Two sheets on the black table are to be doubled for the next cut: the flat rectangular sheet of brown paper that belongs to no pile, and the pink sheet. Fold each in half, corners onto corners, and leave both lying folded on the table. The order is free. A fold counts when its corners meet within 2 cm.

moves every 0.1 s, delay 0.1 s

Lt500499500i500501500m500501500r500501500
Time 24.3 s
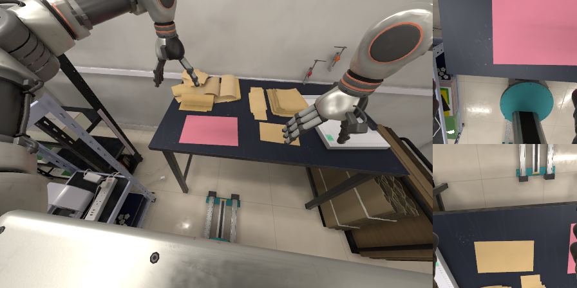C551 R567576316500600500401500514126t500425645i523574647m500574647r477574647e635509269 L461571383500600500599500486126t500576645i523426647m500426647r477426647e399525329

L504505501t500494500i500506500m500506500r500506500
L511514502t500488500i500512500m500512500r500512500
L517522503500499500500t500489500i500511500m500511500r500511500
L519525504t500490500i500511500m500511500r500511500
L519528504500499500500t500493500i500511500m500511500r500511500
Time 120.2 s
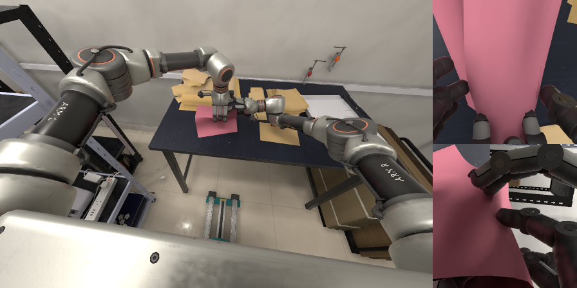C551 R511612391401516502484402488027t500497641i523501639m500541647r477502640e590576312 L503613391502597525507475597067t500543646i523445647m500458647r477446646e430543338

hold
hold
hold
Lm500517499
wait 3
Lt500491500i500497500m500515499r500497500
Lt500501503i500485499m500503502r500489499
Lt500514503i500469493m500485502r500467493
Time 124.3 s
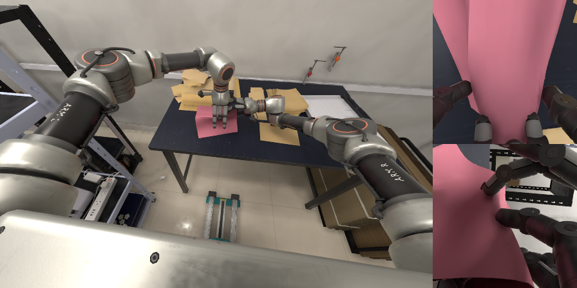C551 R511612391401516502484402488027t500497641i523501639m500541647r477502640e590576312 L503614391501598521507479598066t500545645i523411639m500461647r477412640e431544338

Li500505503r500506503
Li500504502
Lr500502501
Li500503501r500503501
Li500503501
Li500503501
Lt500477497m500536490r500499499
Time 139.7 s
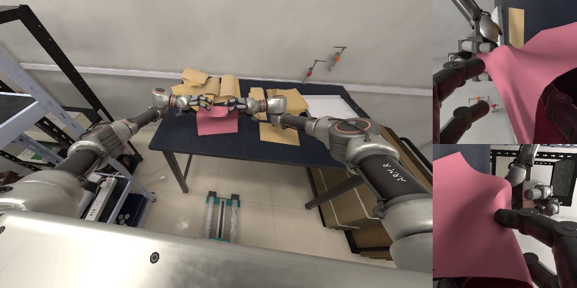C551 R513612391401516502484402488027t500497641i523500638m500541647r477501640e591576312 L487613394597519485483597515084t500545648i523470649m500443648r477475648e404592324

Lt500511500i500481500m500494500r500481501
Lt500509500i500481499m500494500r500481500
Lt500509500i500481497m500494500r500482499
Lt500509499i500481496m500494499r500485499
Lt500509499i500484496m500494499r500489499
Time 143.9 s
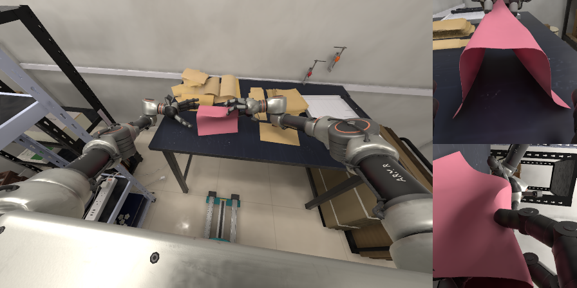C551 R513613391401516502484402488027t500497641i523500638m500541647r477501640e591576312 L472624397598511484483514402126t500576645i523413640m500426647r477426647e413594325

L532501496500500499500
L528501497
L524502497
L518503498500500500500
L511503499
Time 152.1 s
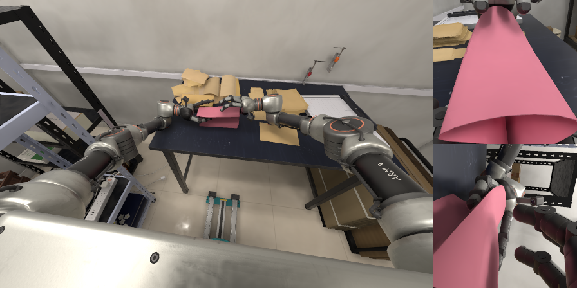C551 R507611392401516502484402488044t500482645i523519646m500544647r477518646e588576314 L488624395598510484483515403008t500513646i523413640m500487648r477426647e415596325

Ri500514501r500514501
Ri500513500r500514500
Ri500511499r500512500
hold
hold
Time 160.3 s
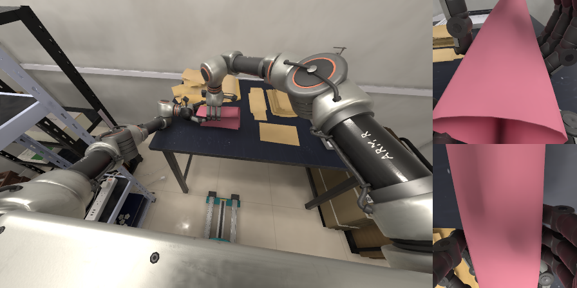C551 R498616392504598521481521404061t500456645i523532646m500534647r477538647e549541320 L489624395598510484483515403010t500514647i523413640m500486649r477426647e415596325

R500498501t500518497m500492499r500488498
R500498501498500500500i500495499m500492499r500488498
R500497501t500515498i500495500m500492500r500488499
R500498501499499500500t500514498i500494500m500492500r500489499
R500499501498500501500t500514498m500492499r500490499
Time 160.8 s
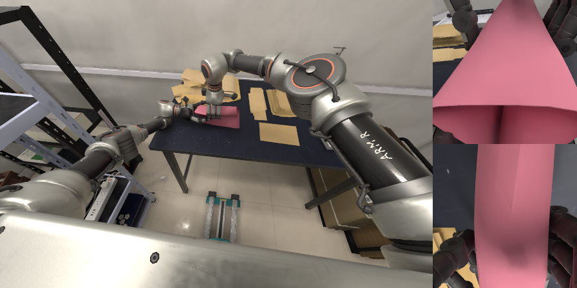C551 R498614392503598518481519404044t500466644i523524645m500528646r477530646e549541320 L489624395598510484483515403006t500512646i523413640m500488648r477426647e415596325

R500500502t500514497i500495499m500492498r500489498
R500499502499500500500t500514497i500495499m500492499
Rt500515497m500492499
R500500501r500489499
R500500501
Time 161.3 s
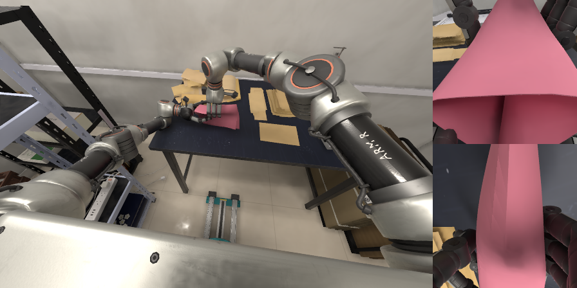C551 R498613392503599516481517403040t500467644i523520645m500525646r477529646e548541319 L489624395598510484483515403005t500511646i523413640m500489648r477426647e415596325

hold
R500500502499500500500m500493499
Ri500497500r500489498
hold
hold
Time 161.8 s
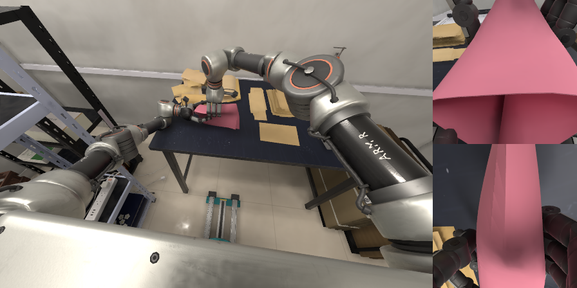C551 R498613392503599516481516403040t500467645i523519645m500524646r477528646e548542319 L489624395598510484483515403004t500511646i523413640m500489648r477426647e415596325

Ri500497499m500493499
hold
R500501501
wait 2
Rt500519495i500496499m500491498r500487498
Rt500528491i500491497m500486497r500483496
Rt500529490i500490497m500486496r500482496
Rt500529490m500486496r500482496
Rt500529490i500491497
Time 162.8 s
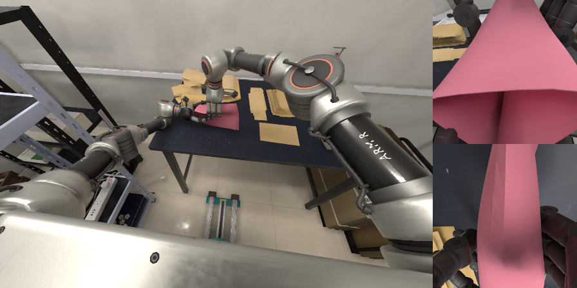C551 R498612392503599516481516403037t500468644i523517645m500522645r477527646e548541319 L489624395598510484483515403004t500511646i523413640m500489648r477426647e415596325

Rm500487497r500483496
hold
Rt500528490i500492498
hold
Rr500484496
Rm500488497
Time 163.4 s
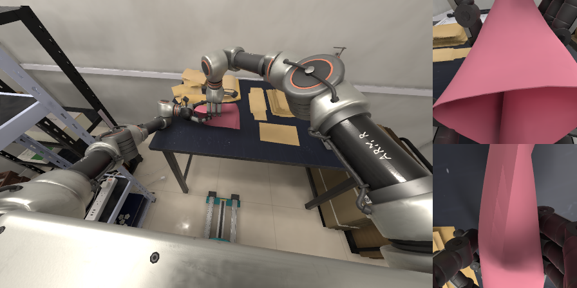C551 R498612392503599516481516403033t500469644i523514644m500520644r477524645e548541319 L489624395598510484483515403003t500511646i523413640m500490647r477426647e415596325

Rt500528489r500484496
Rt500517494i500491498m500491498r500489498
Ri500491497m500491498r500490498
Rt500511496i500491497m500491498r500490498
Rt500512496i500490497m500490498r500490498
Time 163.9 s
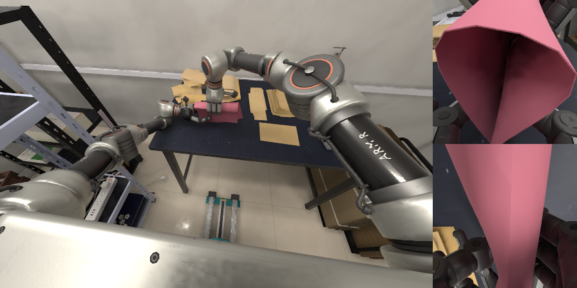C551 R498612392503599516481516403002t500491638i523509644m500510643r477511644e548541319 L489624395598510484483515403002t500510646i523413640m500491647r477426647e415596325

Ri500489497m500490497r500490497
Rt500513494m500489496r500490496
Rt500515493i500488495m500488496r500489496
Ri500488495r500488496
Rt500499502i500505501m500506502r500506502
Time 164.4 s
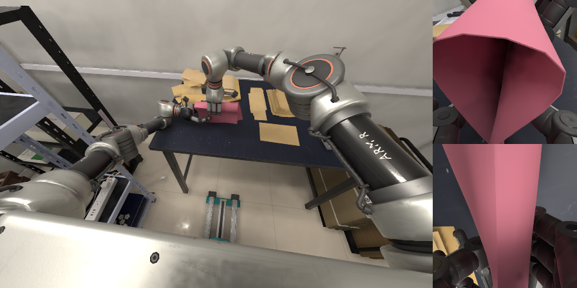C551 R498612392503599516481516403001t500490640i523508645m500509645r477509645e548541319 L489624395598510484483515403002t500510646i523413640m500491647r477426647e415596325

Rt500475506i500509501m500510501r500510501
Rt500473507i500513503m500513503r500513503
Rt500474504i500513502m500514502r500513502
Rt500477500i500513502m500514502r500514502
Rt500481499i500512501m500513501r500512501
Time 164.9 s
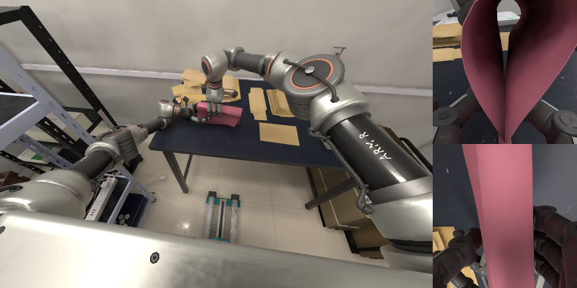C551 R498612392503599516481516403036t500468647i523520648m500521648r477521648e548541319 L489624395598510484483515403002t500510646i523413640m500491647r477426647e415596325

Rt500486498i500512500m500513500r500512500
Rt500492499i500511500m500512500r500512500
Ri500511499m500512499r500512499
Ri500511499m500512499r500511499
Ri500511498m500510498r500510498
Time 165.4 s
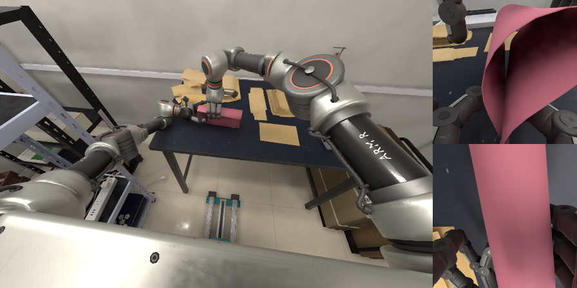C551 R498612392503599516481516403074t500450645i523539648m500541648r477541648e548541319 L489624395598510484483515403002t500510646i523413640m500491647r477426647e415596325

Ri500509499m500506499
hold
hold
hold
R501501497498500500500
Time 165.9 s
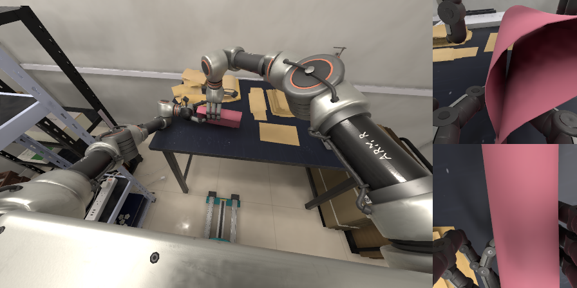C551 R498612392503599516481516403082t500449645i523549647m500549647r477549646e548541319 L489624395598510484483515403001t500510646i523413640m500491647r477426647e415596325

R502499492497499501500
R503497492495499501500
R503496494493499501500
R501498497494499501500
R500500500
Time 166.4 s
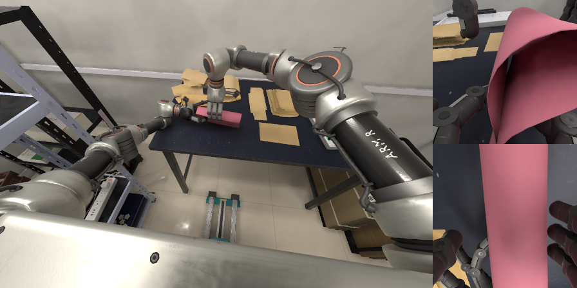C551 R499611388501600509482509402082t500449645i523549647m500549647r477549646e550540320 L489624395598510484483515403001t500510646i523413640m500491647r477426647e415596325

hold
hold
hold
hold
hold
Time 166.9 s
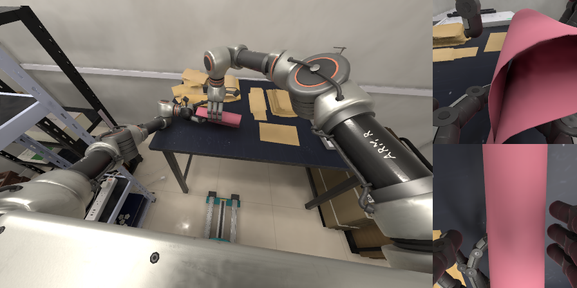C551 R499611388501600507482507402082t500449645i523549647m500549647r477549646e550541320 L489624395598510484483515403001t500510646i523413640m500491647r477426647e415596325

R499503498504500499500t500505500i500498499m500497500r500496500
R499505495508500498500t500511500i500492499m500491500r500491500
R499506494509500498500t500513500i500489500m500488500r500488500
R499505495508500499500t500509500i500488500m500488500r500488500
R499504497504499499500t500506500i500488500m500488500r500488500
